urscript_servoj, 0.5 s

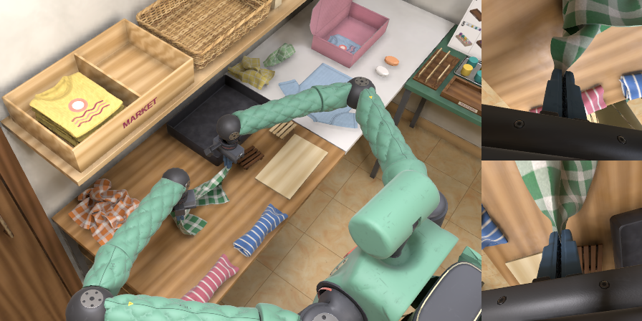R joints 83 41 -86 110 84 -91 -23, 731 -123 983, 1 0 -100, 100 2 1, 2. L joints 103 44 -111 115 93 -75 35, 694 153 983, 0 -1 -100, -57 -82 0, 2. Torso joints 695. Base. Camera -25 700 2474, 39 -46 -80, -73 -68 4
servoj([1.4475, 0.7223, -1.5055, 1.9144, 1.4618, -1.5822, -0.4003]) # right
rq_move(249) # right
servoj([1.7942, 0.7675, -1.9365, 2.0136, 1.6202, -1.3047, 0.6101]) # left
rq_move(249) # left
set_torso([0.695])
set_base([0.000, 0.000, 0.0000])

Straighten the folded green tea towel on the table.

servoj([1.4930, 0.7553, -1.4874, 1.9930, 1.5183, -1.6187, -0.3700]) # right
rq_move(252) # right
servoj([1.8440, 0.8759, -1.9132, 2.0837, 1.6508, -1.3678, 0.2224]) # left
rq_move(255) # left
set_base([0.000, 0.000, -0.0001])
